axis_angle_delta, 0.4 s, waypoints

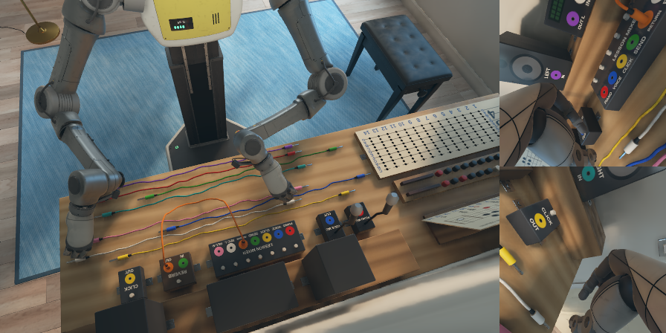R 607 -503 127, -1 -56 -83, 100 -4 1, 13, tips 15 30 134, 16 72 135, 7 46 80, -11 44 71. L 603 171 127, -1 57 -82, -100 -4 -2, 14, tips 15 -30 134, 17 -72 135, 7 -47 80, -11 -44 71. Base. Camera 947 -97 1074, -44 16 -88, 28 96 4

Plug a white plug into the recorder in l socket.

right position: 0.0 -4.2 -7.1; rotation: -0.99 0.06 0.13 18.0; gripper: 1.3; thumb: 0.0 0.0 0.0; index: -0.1 -0.1 0.0; middle: 0.0 0.0 0.0; ring: 0.0 0.0 0.0
left position: 0.0 3.3 -6.8; rotation: 0.99 0.08 -0.14 17.3; gripper: 1.3; thumb: 0.0 0.1 0.0; index: -0.1 0.0 0.0; middle: 0.0 0.0 0.0; ring: 0.0 0.0 0.0
base: 0.0 0.0 0.0
